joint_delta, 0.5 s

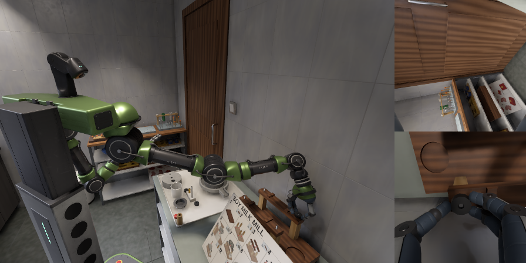R joints 61 64 36 -36 -83 -116, 378 -892 175, 0 0 -100, 59 81 0, 24, tips 0 -21 145, 12 21 146, -12 19 146. L joints -18 5 127 -2 -101 -2, 598 58 191, 90 -28 -33, -30 14 -94, 126, tips 0 103 127, 12 -102 129, -12 -102 129. Torso joints 558. Base. Camera -381 -786 805, 83 43 -36, 46 -89 -1

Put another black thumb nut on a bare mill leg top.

R530409684725607061503t500500500i500502500m500502500 L500500499500500500500t500500500i500500500m500500500 B500500500
